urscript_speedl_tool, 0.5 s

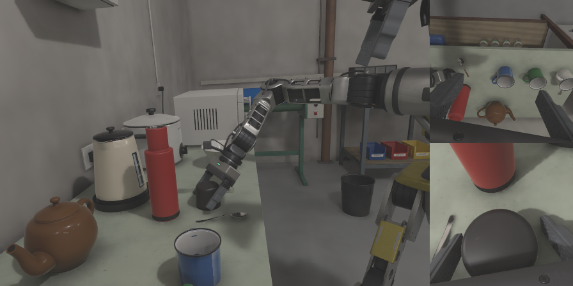R -55 358 756, -62 73 -28, -41 0 91, 99. L 251 -11 468, -33 94 1, -27 -9 -96, 96. Camera 384, -2 25 97, 100 6 0

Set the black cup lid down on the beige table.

speedl(in_tool([0.000, -0.001, -0.154, 0.00, -0.01, 0.00]), a=5) # right
rq_move(25) # right
speedl(in_tool([0.000, 0.000, 0.000, 0.00, 0.00, 0.00]), a=5) # left
rq_move(33) # left
